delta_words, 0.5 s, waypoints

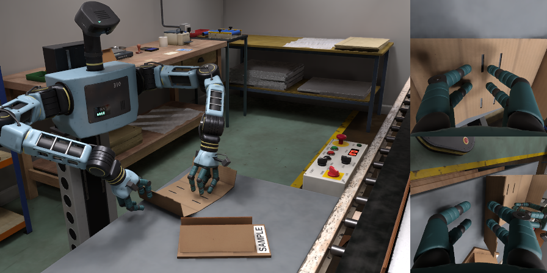R -215 657 1171, 38 81 46, 52 -59 62, 27, tips 19 -21 131, 19 22 131, -19 22 131, -19 -22 131. L -25 684 1286, -19 95 -23, -62 -30 -72, 26, tips 18 22 131, 19 -20 131, -19 -20 131, -19 22 131. Base. Camera 708, -1 36 93, 100 2 0

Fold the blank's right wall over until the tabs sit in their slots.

R right 20 up 2 away 22 tipaway 8 tipright 7 close 1t500500500i500500500m500500500r500501500 L down 7 away 1 tipaway 0 open 11i500489502m500488502r500500500 B500500500
